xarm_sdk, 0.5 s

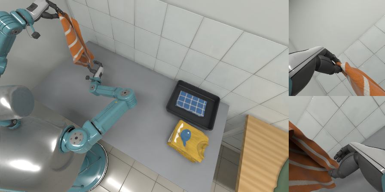R 663 -84 925, 63 78 -3, 78 -63 0, 38, tips 15 19 125, 21 72 125, 5 72 126. L 664 -19 1276, 68 -31 -67, -61 28 -74, 0, tips 15 -43 125, 24 -54 126, 4 -43 124. Base. Camera 42 -490 1692, 48 -1 -88, 12 -99 7
right.set_servo_cartesian([663.4, -84.2, 925.3, -179.3, -88.0, 50.2])
right.set_gripper_position(336)
right.move_thumb(15.1, 18.7, 124.9)
right.move_index(21.2, 71.9, 125.4)
right.move_middle(4.6, 71.6, 125.6)
left.set_servo_cartesian([663.9, -18.5, 1276.5, -131.9, 0.2, -114.7])
left.set_gripper_position(0)
left.move_thumb(14.6, -42.6, 124.8)
left.move_index(23.6, -54.2, 126.1)
left.move_middle(4.4, -43.0, 124.0)
base.move(0.0, 0.0, 0.0)

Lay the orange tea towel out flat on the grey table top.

right.set_gripper_position(167)
right.move_thumb(15.2, 29.1, 124.9)
right.move_index(21.2, 62.3, 125.4)
right.move_middle(4.6, 60.9, 125.6)
left.set_servo_cartesian([663.9, -18.5, 1276.6, -131.9, 0.2, -114.7])
left.set_gripper_position(3)
left.move_thumb(17.9, -65.6, 115.0)
left.move_index(20.1, -37.8, 119.4)
left.move_middle(4.9, -38.9, 121.7)
